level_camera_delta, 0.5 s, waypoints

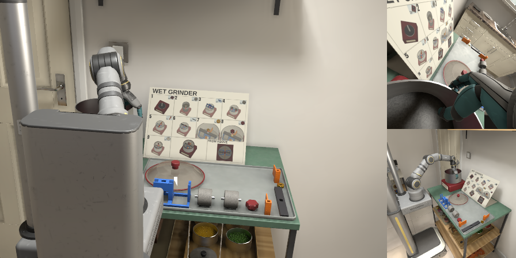R -223 511 1389, -26 95 19, 90 31 -30, 40, tips 13 14 104, 20 67 105, 5 66 105. Base. Camera 1506, 2 37 93, 100 -4 0

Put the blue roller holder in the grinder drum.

R504423503498495494502t500498500i500499500m500501501 B500500500
